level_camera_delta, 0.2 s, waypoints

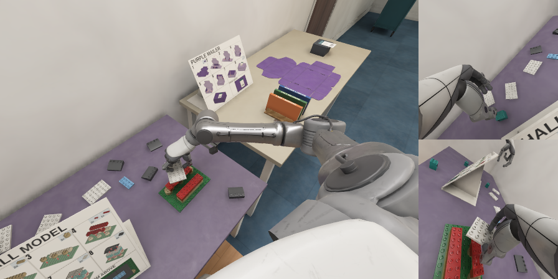R -120 657 422, -9 100 -2, -93 -9 -35, 21, tips 15 25 123, 18 76 124, 7 48 67, -11 47 61. L -578 529 125, 2 100 -1, 53 -2 -84, 42, tips 14 -22 134, 26 -80 135, 7 -80 135, -11 -44 72. Base. Camera 779, 0 75 66, 100 0 0

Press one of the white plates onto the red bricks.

R507499478498480499485t502513497i502488496m500500500r500500500 L500500500500500500501t500500500i500500500m500500500r499500500 B500500500
